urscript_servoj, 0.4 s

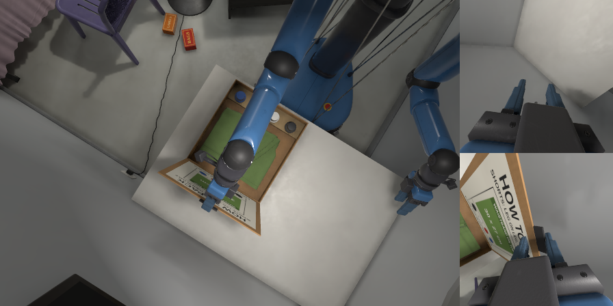R joints -5 48 73 -4 -79 -85, 812 -166 472, 67 0 -74, 74 -1 67, 36. L joints 22 1 125 3 -87 -95, 513 381 348, 60 19 -78, -75 -22 -63, 44. Torso joints 841. Base. Camera 704 -166 1445, -4 -2 -100, -51 86 0
servoj([-0.0860, 0.8316, 1.2738, -0.0611, -1.3737, -1.4839]) # right
rq_move(158) # right
servoj([0.3894, 0.0227, 2.1807, 0.0539, -1.5237, -1.6572]) # left
rq_move(137) # left
set_torso([0.841])
set_base([0.000, 0.000, 0.0000])

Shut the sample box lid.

servoj([-0.0909, 0.8137, 1.3139, -0.0669, -1.4026, -1.4831]) # right
rq_move(166) # right
set_base([0.000, 0.000, 0.0001])
